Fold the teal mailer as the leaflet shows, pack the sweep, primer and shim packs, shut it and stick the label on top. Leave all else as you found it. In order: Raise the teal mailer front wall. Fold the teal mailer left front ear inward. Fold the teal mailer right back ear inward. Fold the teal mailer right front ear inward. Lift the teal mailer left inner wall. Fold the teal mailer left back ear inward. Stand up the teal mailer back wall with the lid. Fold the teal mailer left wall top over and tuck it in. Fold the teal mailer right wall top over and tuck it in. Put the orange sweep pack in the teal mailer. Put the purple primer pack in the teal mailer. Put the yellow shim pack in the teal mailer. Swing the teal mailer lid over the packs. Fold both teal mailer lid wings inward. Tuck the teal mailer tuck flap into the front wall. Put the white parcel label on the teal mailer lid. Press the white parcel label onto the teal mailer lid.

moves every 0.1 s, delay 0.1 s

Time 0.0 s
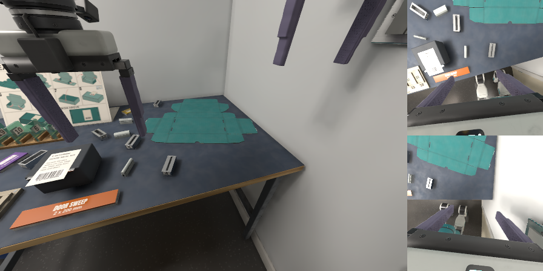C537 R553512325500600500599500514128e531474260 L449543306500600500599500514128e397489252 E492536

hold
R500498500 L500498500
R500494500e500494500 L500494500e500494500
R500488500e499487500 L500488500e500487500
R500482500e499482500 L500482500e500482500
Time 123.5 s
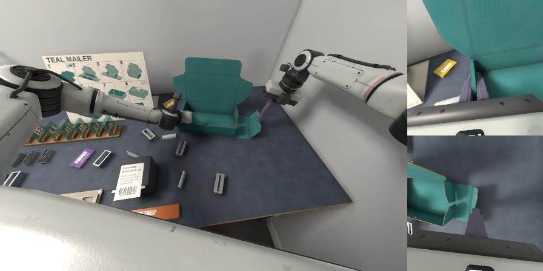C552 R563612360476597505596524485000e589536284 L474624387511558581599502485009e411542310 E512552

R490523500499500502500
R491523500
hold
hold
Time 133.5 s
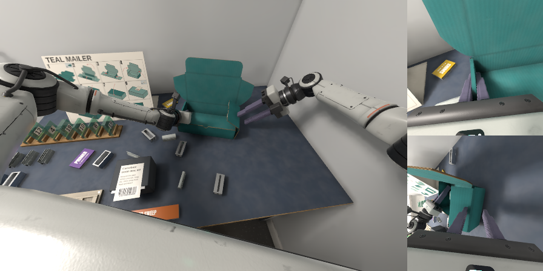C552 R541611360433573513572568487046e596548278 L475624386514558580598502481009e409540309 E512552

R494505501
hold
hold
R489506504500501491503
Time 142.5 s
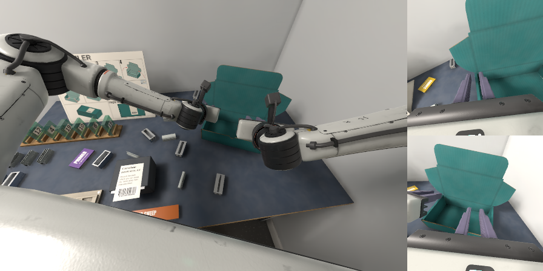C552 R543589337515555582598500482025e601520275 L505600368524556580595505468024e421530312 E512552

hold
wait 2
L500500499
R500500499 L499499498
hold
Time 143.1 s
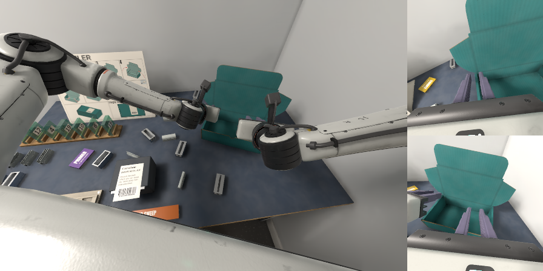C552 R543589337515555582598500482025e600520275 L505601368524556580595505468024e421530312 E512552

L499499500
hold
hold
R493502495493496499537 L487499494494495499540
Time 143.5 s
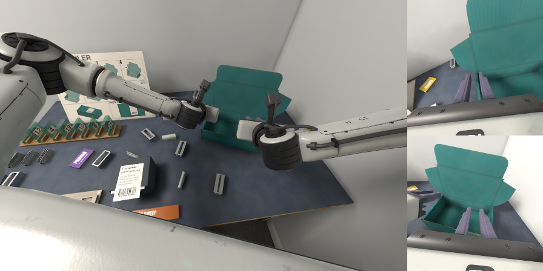C552 R543589336515555582598500482025e601520275 L505600368524556580595505468024e421530312 E512552

R485503489487491498500 L473497488488490499540e485485495
R482502486486489498500 L469496486487488499540e483483494
R483503486485490498500 L469498486487488499540
R484504487485490498500 L469498486486488499540
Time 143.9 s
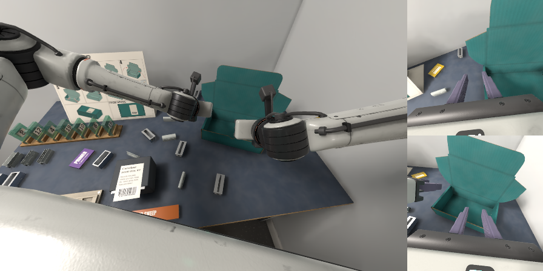C552 R536591331506571570600494497060e601514273 L492599362513569571599498484064e414524310 E512552

R484503486485490498500 L470497486486488499540
R484503485485490498500 L470497486486488499540
R484503485485489498500 L470497486486488499539e484490491
R484503486485490498500 L470497485486488499500
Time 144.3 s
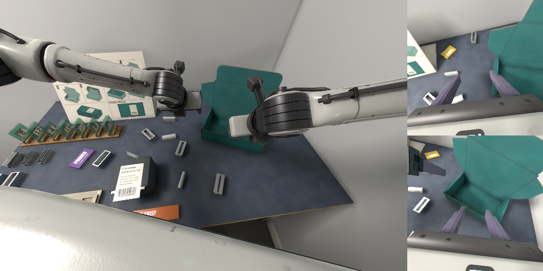C552 R529592324499585553599492515062e599511273 L478598355503583556600495503107e405521306 E512552

R484502486485490498500e491493504 L470496485486488499500
R485502485485490498500e491494504 L470496485486488499500
R485502485485490498500 L471496485487488499500
R485502484485490498500 L471496485487488499500
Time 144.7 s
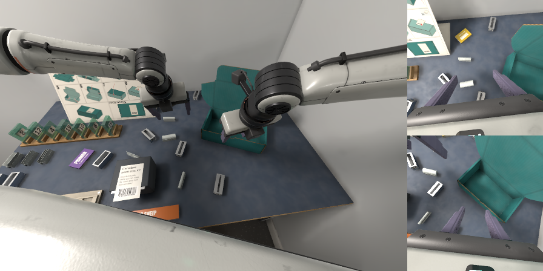C552 R522593318495595531595494531062e594509275 L465596348496593537597495523107e397519301 E512552

R485502484486489498500 L470496486486488499500
R484502484488489499500 L469497485487488499500
R482503483490488500500 L468497485489487499500
R476503482495486502500 L461498484494485500500
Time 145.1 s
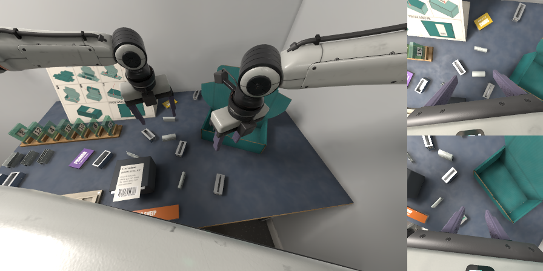C552 R515594310493599512588500548062e589511279 L451594342493598518591499541107e390520295 E512552

R471503480500484504500 L453498484499483501500e471503473
R469503478503484505500 L450499483501483502500
R469504478503484506500 L450500483501483502500
R469504478503483506500e491504505 L450501484500483502500
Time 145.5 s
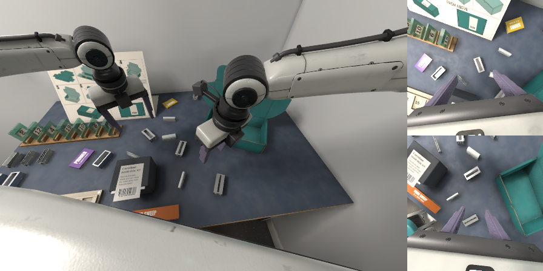C552 R503595302485598511575504566062e586513281 L433594335488598516579500561107e380522285 E512552

R469504479503483506500e489503505 L450500484500482502500
R470504478503483506500 L450500484501482502500
R470504478503483506500 L451500483501483502500
R469504478503483505500 L451500484501483502500
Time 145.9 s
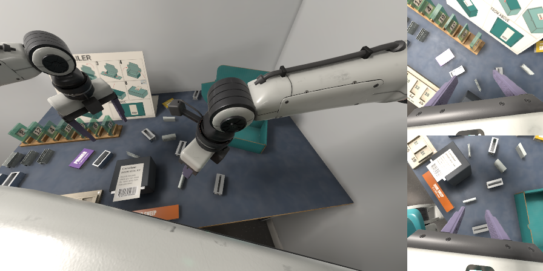C552 R488597291472596510552506585062e580516284 L407594327482598512557500582107e367530265 E512552

R469504478502483505500 L450500484501483502500
R469504477502483506500 L450500484500483502500
R469504477503484506500 L452500484500483502500
R470503478503484506500 L457500486501485502500
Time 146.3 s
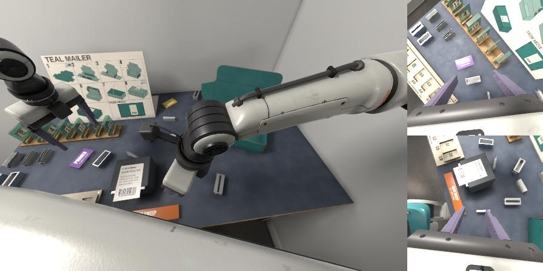C552 R474599281463593505527505596062e572521287 L385594319477597508534500594107e362537250 E512552

R470503478503483506500e482508504 L465500487501488502500e499512480
R470504477503483506500e480508504 L480500493500493502500e499508490
R470504477502483506500e480511504 L494500498
R473503479502485506500e482510503
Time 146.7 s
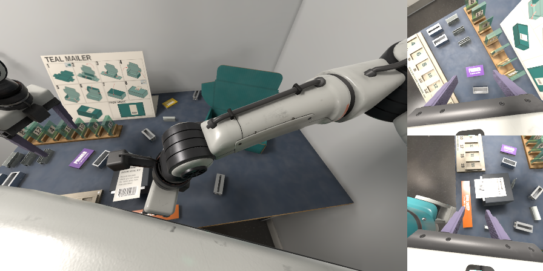C552 R460601271454589498500503600062e563525289 L376594316475597506522500597107e362540244 E512552

R483502487502491504500
L500500500500500500500
L500500500
R500500500500500500500
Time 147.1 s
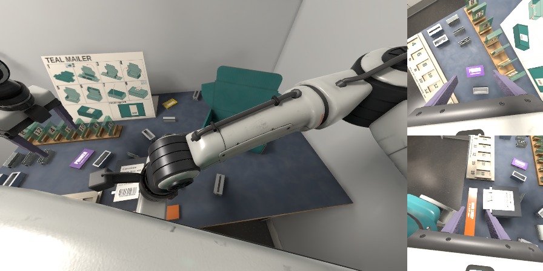C552 R456602267452587496492501600062e559527289 L376594316475597506522500597107e362540244 E512552

R500500500
hold
R500500502 L500500501
R500500502 L501500503 B498500500
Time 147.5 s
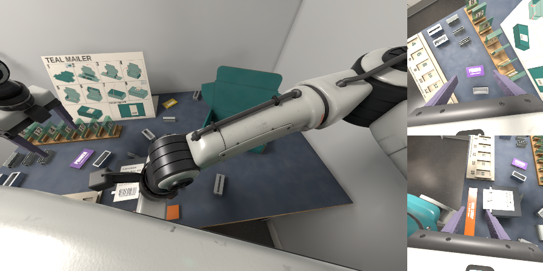C552 R456602267452587496492501600062e559527289 L376594316475597506522500597107e362540245 E512552

R501500503 L501500504 B496500500
R501499504 L501500504 B495500500
R501500506 L501500505 B495500500
R502500508 L501500507 B493500500
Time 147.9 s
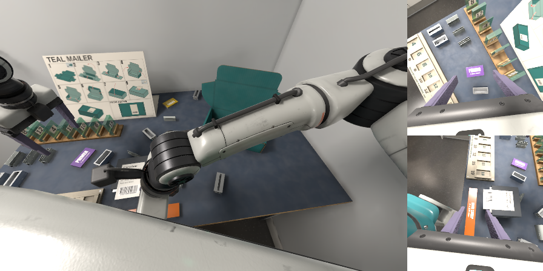C552 R456602269452587496492501600062e560527289 L376594318475597506522500597107e362539247 E512552

R502500508 L502500508 B492500500
R502500508 L502500509 B491500500
R502500510 L502500511 B490500500
R502500512 L502500512 B488500500
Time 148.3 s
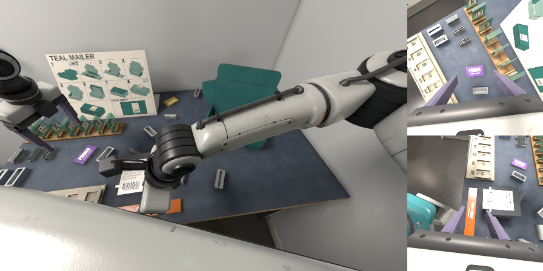C552 R457602273452587495492501600062e562528289 L377594322475597506522500597107e362537251 E512552

R502500512 L503499512 B487500500
R503500512 L503499512 B487500500
R503500514 L503500513 B487500500
R503500515 L503501515 B486500500
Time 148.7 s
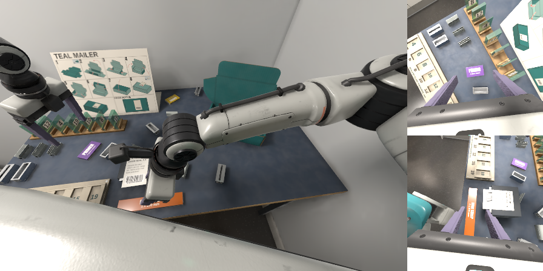C552 R458602279452587495492501600062e564529289 L378594328475597506522500597107e364534256 E512552

R503500515 L503500515 B485500500
R503500515 L503499515 B484500500
R503500516 L503500516 B484500500
R504500516 L503500516 B484500500
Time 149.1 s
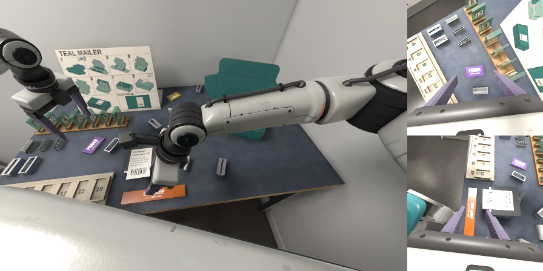C552 R459602285452587495492501600062e566530290 L379594334475597506522500598107e365532262 E512552

R504500516 L504500516 B484500500
R503500517 L504499517 B483500500
R503500516 L503500516 B483500500
R503500516e501501500 L503500515 B484500500
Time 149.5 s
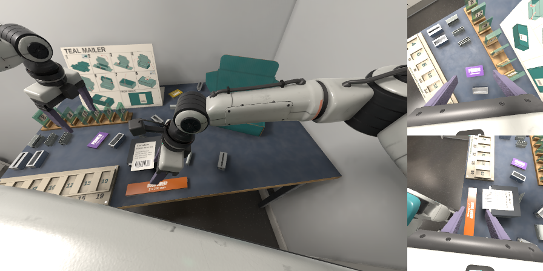C552 R461602293452587495492501600062e568532289 L381594342475597505522500598107e369529269 E512552

R504500516e500501500 L504500516 B485500500
R504501515e501501500 L504500516e505498508 B485500500
R503500515 L503500515e508497513 B485500500
R503499515 L503499514e508494512 B485500500
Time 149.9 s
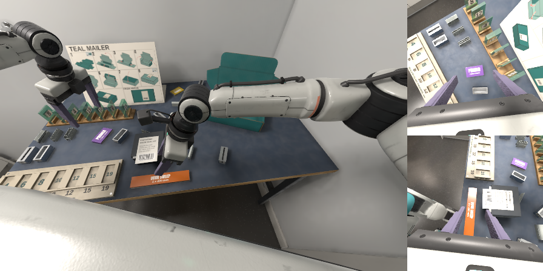C552 R463602300452587495492501600062e568533289 L383594349475597505522500597107e372527276 E512552

R503500514 L503499514 B486500500
R503500512 L502500513 B487500500
R502500512 L502501512 B488500500
R502500512 L503500511 B489500500
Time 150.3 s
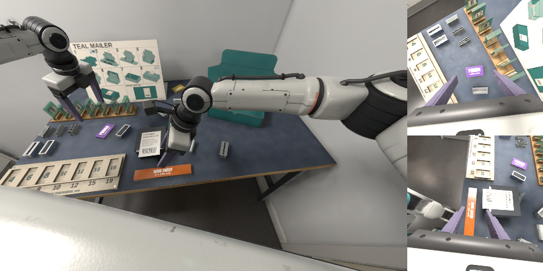C552 R464601306452587495492501600062e568534289 L384594355475597505522500598107e375525281 E512552

R502500510 L503500510 B490500500
R502500509 L502500509 B490500500
R502500508 L501500508 B491500500
R501500507 L501500507 B493500501
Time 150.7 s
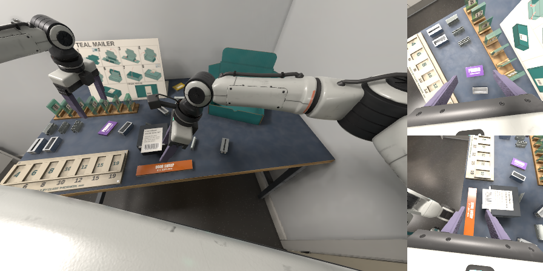C552 R465601310452587495492501600062e568535289 L385594359475597506522500597107e378524284 E512552

R501500505 L501500506 B495500501
R501501504 L501500505 B496500500
R501500504 L501500503 B497500499
L501500502 B498500500
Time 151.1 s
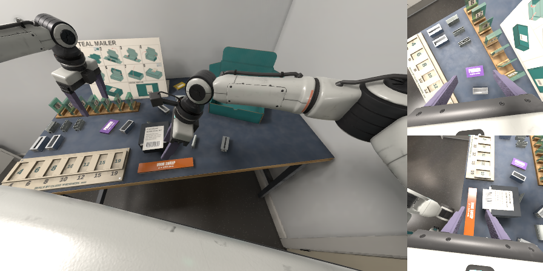C552 R465601312452587495492501600062e568536289 L385594361475597506522500597107e379524286 E512552

hold
hold
hold
R505513496500498501500 L498518499500500500497
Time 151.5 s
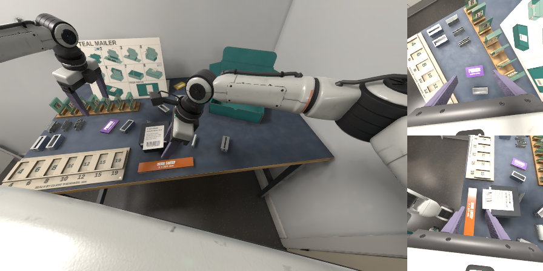C552 R465601312452587495492501600062e568536289 L385594361475597506522500597107e379524286 E512552

R508527492500496501500 L495537499500501500500
R504535492500496501500 L494545499
R497536492501497501500 L495544499
R489532495e488516500 L496541499
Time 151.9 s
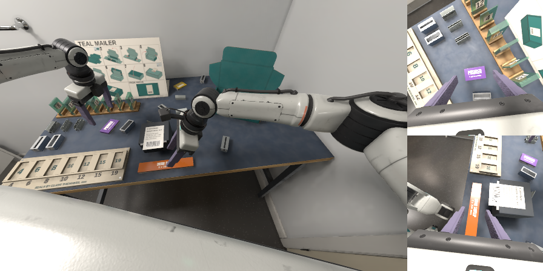C552 R467615309451587493487500599062e570545288 L383612361475597506523500597104e379530287 E512552

R485526498e482512501 L498536500
R487520499e485511500 L499529500
R490515499e488508500 L500522500
R495508500 L500512500
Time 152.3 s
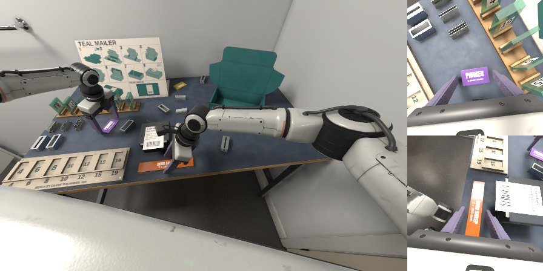C552 R461625308451587493486500599062e563549288 L382625361475597506523500597104e381534289 E512552

hold
hold
R500500500500500500460 L500499500500501500460
R500500500500500500460 L500500500500500500460
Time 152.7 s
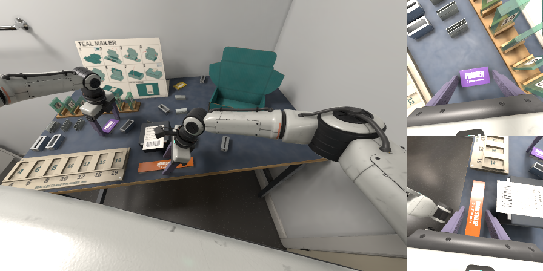C552 R460625308450587493486500599062e563550288 L382626361475597506523500597104e381535289 E512552

R499500500500500500460 L500500500500500500460
R500499500500500500460
R500500500500500500461 L500500500500500500460
L501500500500500500460
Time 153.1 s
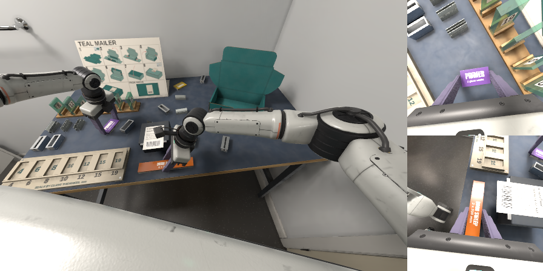C552 R460625308451587493486500599038e563550288 L382626361475597506524500597083e381535289 E512552

L500500500500500500490
L500500500500500500490
L500500500500500500490
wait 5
R507483497 L500481500
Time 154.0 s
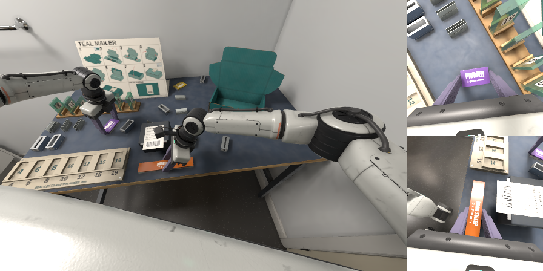C552 R460625308450587493487500599038e563550288 L382626361475597506524500597082e381535289 E512552

R515466495 L500462500e495485493
R521458497 L500452500e495482493
R523458500 L501452499e496486494
R525459504 L507454498499501500500e498487496
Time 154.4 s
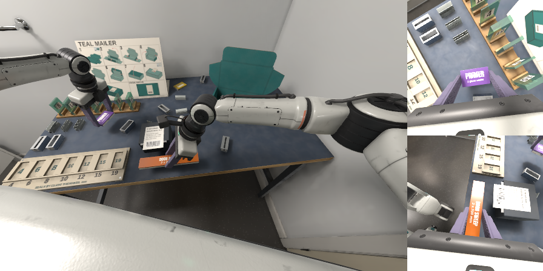C552 R469609307450587494487499599038e573540288 L383607361475597507524500597082e378529285 E512552

R528462509499500500500 L516458497499503500500e500488498
R533469516499502500500 L526470495500508500500e500489498
R536478522499503500500 L534483493500514500500e500493499
R537488528500505500500 L538492492499517500500
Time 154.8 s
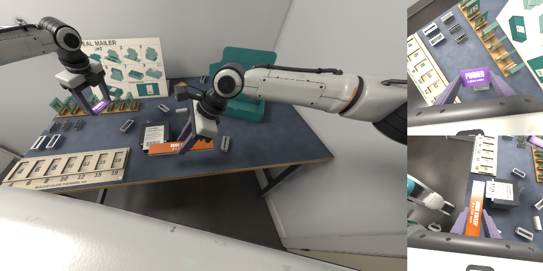C552 R483595314450587495489500599038e584534285 L393593359476597510536500593082e378524284 E512552

R537495531500506500500 L540496493499517500500
R538498532500506500500 L541498493500517500500
R538498532500507500500e516500493 L541498492500517500500
R537499532500507500500e513498494 L540498492500518499500
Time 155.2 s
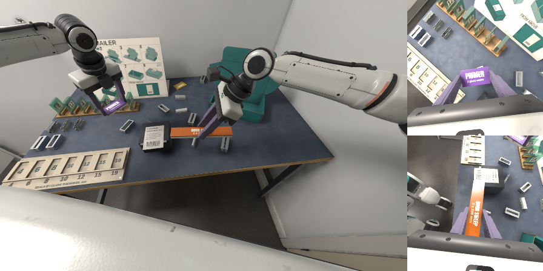C552 R500593328449586499499501600038e592534281 L411592355478596516560500580082e379523286 E512552

R538499533501507499500e509499495 L541498493499518499500
R537499532500507499500e507501496 L541498493499517499500
R536498531500506500500e505500497 L540497492500517500500
R533498528501506500500 L540497492500517500500
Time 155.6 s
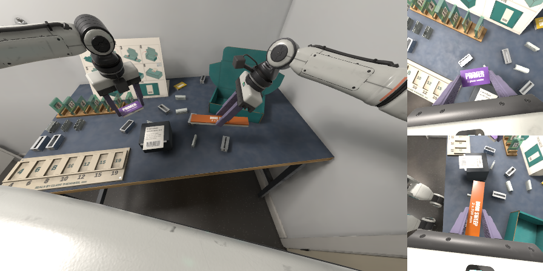C552 R516593342450586504509501600038e595535279 L430591352484596521579500561082e383521289 E512552

R527498523501505500500 L540497492500517499500
R515500513500503499500 L539498492500516499500e514494511
R504500504 L534498493500514500500e513493510
L519499496499509500500
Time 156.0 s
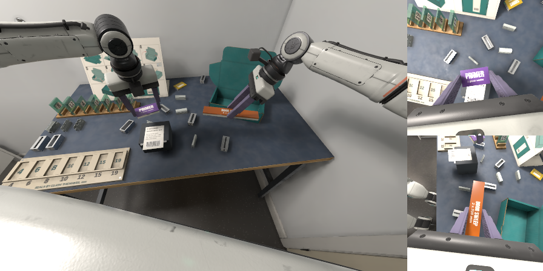C552 R524592348451587507514500599038e595535279 L447589348489596524592500540082e389519294 E512552

L506500499
L500500500500500499500
hold
hold
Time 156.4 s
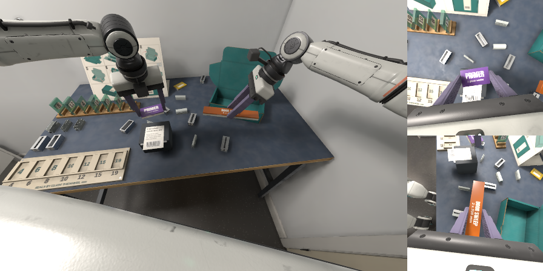C552 R524592349451587507514500599038e596535279 L448590348490597524593500537082e390519295 E512552

B500500501
B500500508
L500500500 B500500521
L499500500 B500500536
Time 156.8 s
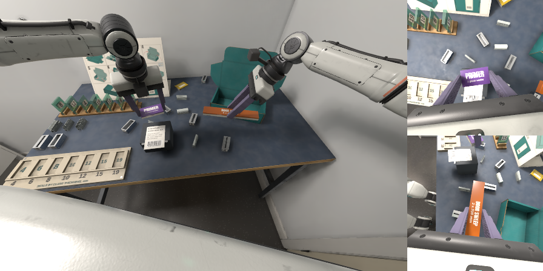C552 R524592349451587507514500599038e595535279 L448589348490597524593500538082e389519295 E512552

B500500549
R498500500 B500500559
L499500499 B500500566
B500500569
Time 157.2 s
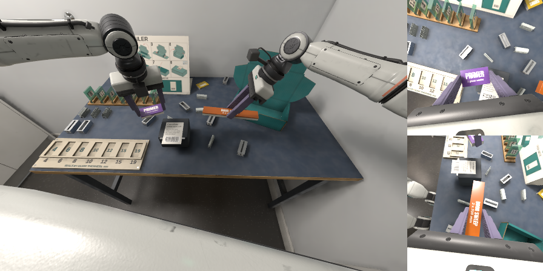C552 R523592348451587507514500599038e595535279 L448590348490597524593500537082e389519294 E512552

B500500568
L500500500 B500500564
B500500556
B500500546
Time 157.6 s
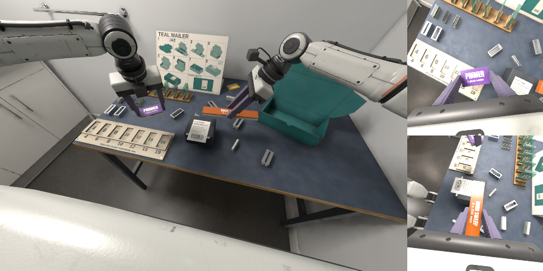C552 R523592348451587507514500599038e595535280 L448590348491597524593500537082e389519294 E512552

R501499500 L501500500 B500500533
B500500518
R502500500 B503500505
L502500500 B513500499
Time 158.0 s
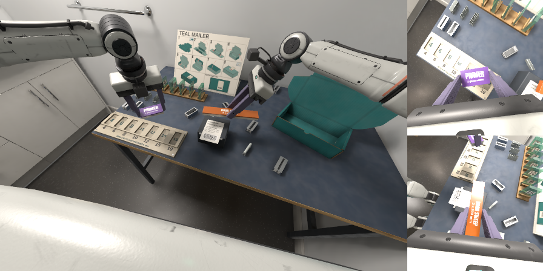C552 R524592349451587507514500599038e596535279 L448590348491597524593500537082e390519295 E512552

R501501500500500501500 B528500499
B542500500
B551500500
R500500501 B555500499
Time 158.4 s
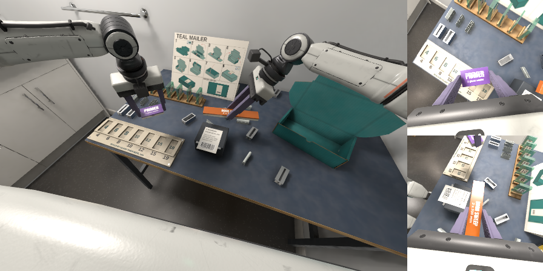C552 R524592348450586507514500599038e596535276 L448590348490597524593500537082e389519292 E512552

B552500499
B545500500
B533500500
B518500500
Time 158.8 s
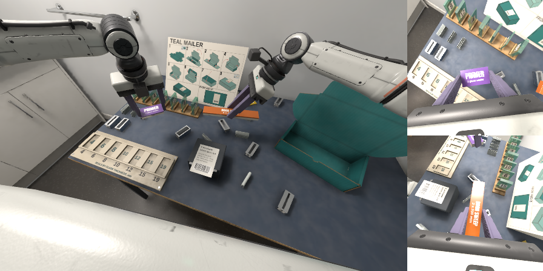C553 R524592348450586506514501599038e596535279 L448590348490597523593500538082e390519294 E512552

L499498499 B505500498
B499500490
B498500477
R502500501 L502500500 B499500464
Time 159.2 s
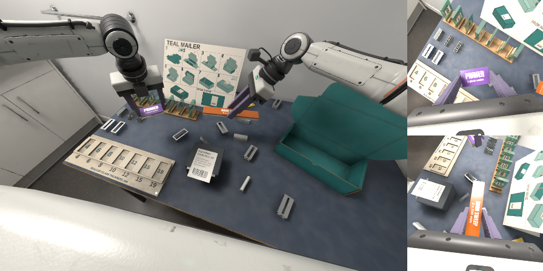C552 R524592348450587507514500599038e595535281 L448590348491597524593500537082e389519294 E512552

B500500453
R501500500 L501500500 B501500444
B501500437
R501500500 L501500501 B501500431
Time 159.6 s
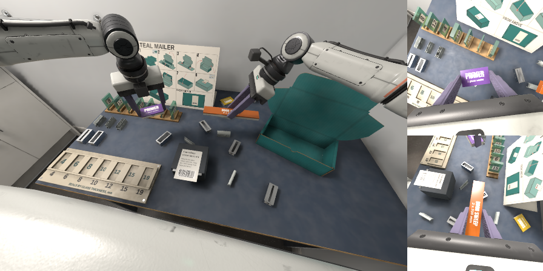C552 R524592348450586507514500599038e596535279 L449590348490597524593500538082e390519295 E512552

R501500499 B500500427
B500500426
B500500428
B500500431
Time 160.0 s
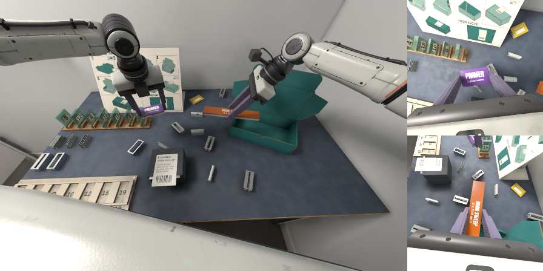C552 R524592348450586507514500599038e596535279 L449590348490597524593500538082e390519295 E512552

B500500437
B500500444
B500500454
R499500500 L499500499 B500500464
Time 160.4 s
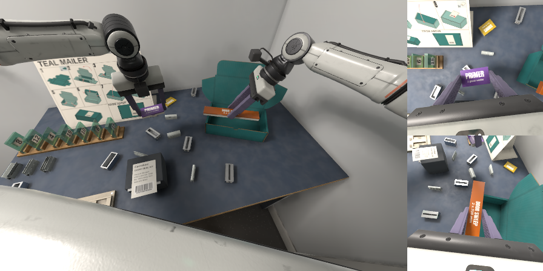C552 R524592348450586507514500599038e596535279 L449590348490597524593500538082e390519295 E512552

B500500476
L499500500 B500500489
R498500501 L499500500
hold
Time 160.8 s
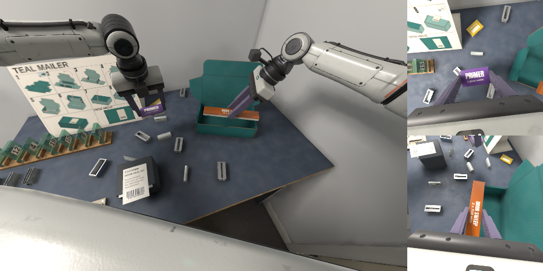C552 R524592349450586507514500599038e596535279 L448590348490597524593500538082e390519295 E512552

hold
hold
R498509513500499500500
R496519526500498500500
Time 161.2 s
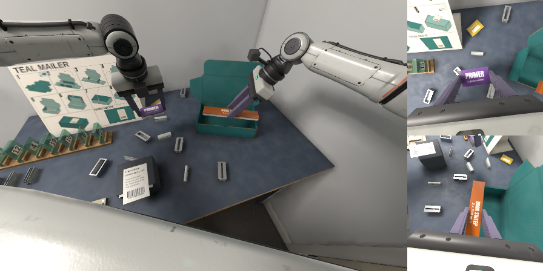C552 R524594351450586507513500599038e593536281 L448589348490597524593500538082e390519295 E512552

R496529526
R498534521
R499539511501500499500
R500540504
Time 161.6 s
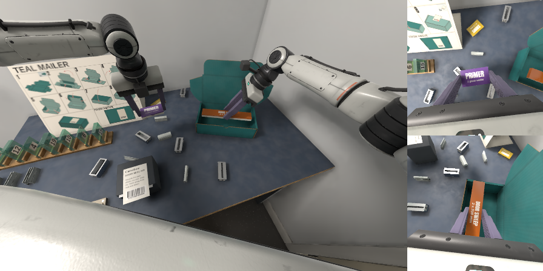C552 R522608359450587505511501599038e581544285 L448590348490597524593500538082e390519295 E512552

R500537501501500500500
R500531500e495514498
R500523500e494507501
R500516500500500500510e495506500
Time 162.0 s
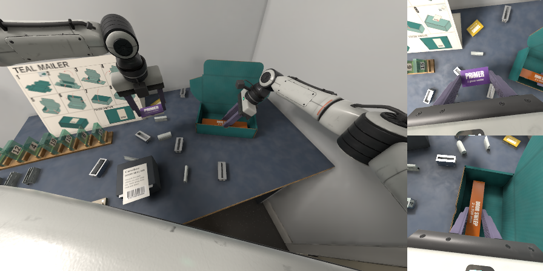C552 R522622360450586506511500599038e577550285 L448590348490597524593500537082e390519295 E512552

R500509500
hold
hold
hold
hold
